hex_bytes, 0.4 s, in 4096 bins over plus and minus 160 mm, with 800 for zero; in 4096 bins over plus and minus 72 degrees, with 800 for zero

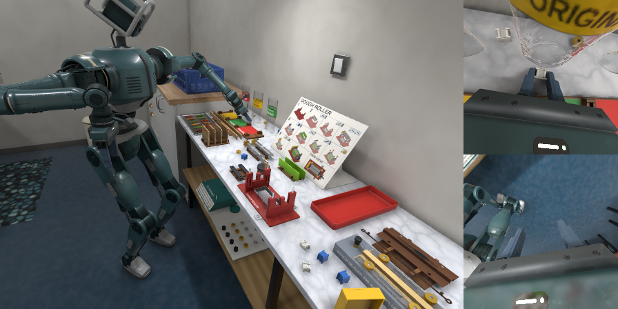R -378 418 713, 1 100 1, 12 1 -99, 66. L 140 580 1579, 59 78 18, 30 0 -96, 24. Base. Camera 597, 2 48 88, 100 -4 0

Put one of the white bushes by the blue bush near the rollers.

80080080080080080065F84980358B800800800FFB800800800
